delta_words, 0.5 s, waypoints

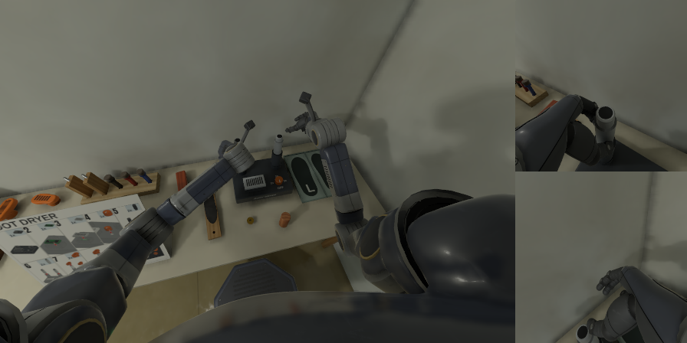R 138 445 514, -53 71 47, 67 0 74, 50, tips 15 14 124, 24 79 125, 6 79 125, -10 40 66, -21 39 60. L -80 543 467, 31 83 47, 86 -3 -50, 28, tips 16 -24 124, 24 -67 125, 6 -67 125, -10 -43 56, -22 -42 51. Base. Camera 745, 0 83 56, 100 0 0

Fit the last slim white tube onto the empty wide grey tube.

R away 1t501500500i500500500m500500500r500500499l500500500 L down 10 near 1 tipaway 0 close 14t501467488i497517495m499516493r500501500l501500500 B500500500
